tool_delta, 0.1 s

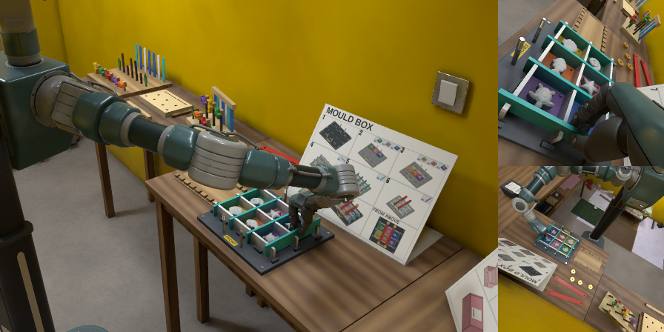R 146 775 1027, -2 100 2, -55 -2 84, 1, tips 16 38 125, 24 54 126, 6 55 125, -10 43 56, -22 42 51. Base. Camera 833, 1 50 87, 100 -2 0

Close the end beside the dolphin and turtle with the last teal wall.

R501499503500500500499t503516494i498491497m499494498r500500500l501499501 B500500500
